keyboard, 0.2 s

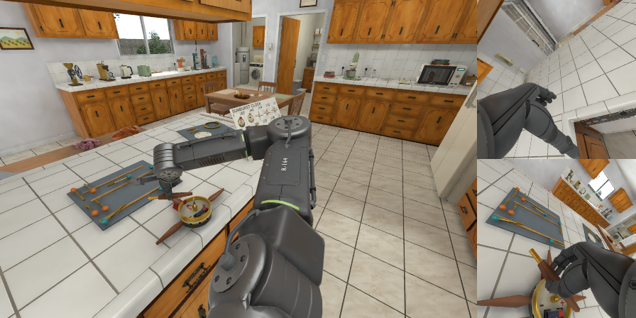R -226 422 502, -1 100 0, -43 -1 90, 18, tips 13 24 104, 20 56 105, 5 54 105, -8 33 49, -17 32 46. L -453 228 -193, 0 100 0, 98 0 -22, 81, tips 13 10 103, 18 -89 104, 3 -90 105, -11 -90 102, -24 -88 86. Base. Head -77 30. Camera 571, 0 50 87, 100 0 0

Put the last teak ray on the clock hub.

R> d52 f6 s10 e12 x15
